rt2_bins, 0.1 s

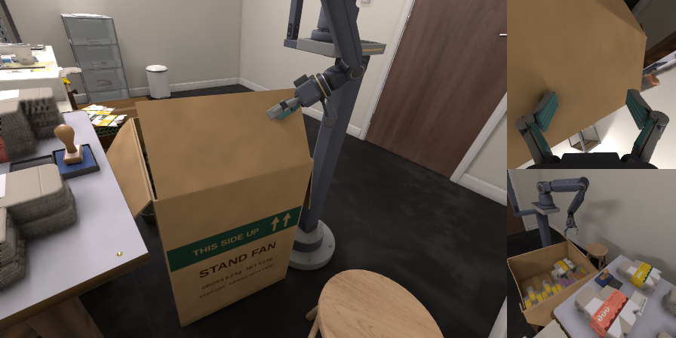R 359 46 812, 59 -50 -63, 79 51 34, 96. Camera 790 509 1059, -52 -64 -56, -80 59 7

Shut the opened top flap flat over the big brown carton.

0 131 113 116 128 130 126 1
